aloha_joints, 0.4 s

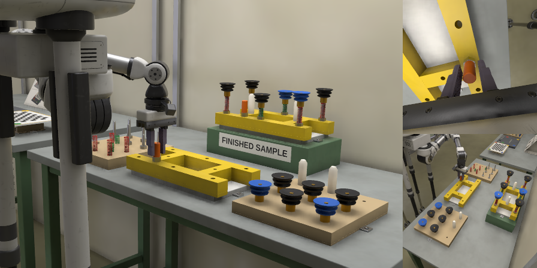R joints -89 110 84 138 72 78 -137, 542 90 57, 1 0 -100, -100 3 -1, 30. Torso joints 616. Base. Camera -397 -976 407, 71 67 -21, 69 -72 2
[-1.548, 1.927, 1.471, 2.417, 1.265, 1.369, -2.397, 0.27, 0.616, 0.000, 0.000, 0.000]

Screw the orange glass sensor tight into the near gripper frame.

[-1.548, 1.926, 1.470, 2.418, 1.265, 1.370, -2.389, 0.00, 0.616, 0.000, 0.000, 0.000]
